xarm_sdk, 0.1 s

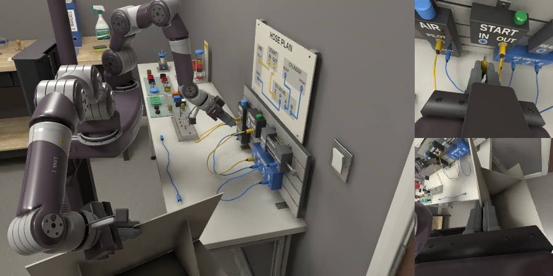R 223 -588 309, 49 61 -62, 36 -79 -49, 7. L 485 88 202, 72 12 -68, 17 -99 0, 13. Base. Camera 367 -1121 847, 2 86 -51, 100 -2 0
right.set_servo_cartesian([223.5, -588.4, 309.2, -141.7, -37.5, -1.0])
right.set_gripper_position(63)
left.set_servo_cartesian([485.1, 87.6, 202.4, 179.8, -47.2, 10.0])
left.set_gripper_position(118)
base.move(0.0, 0.0, 0.0)

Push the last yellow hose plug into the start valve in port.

right.set_servo_cartesian([223.5, -588.3, 309.8, -141.4, -37.5, -1.2])
right.set_gripper_position(4)
left.set_servo_cartesian([503.7, 96.1, 187.7, 180.1, -47.5, 12.3])
left.set_gripper_position(0)
base.move(0.2, 0.0, 0.0)
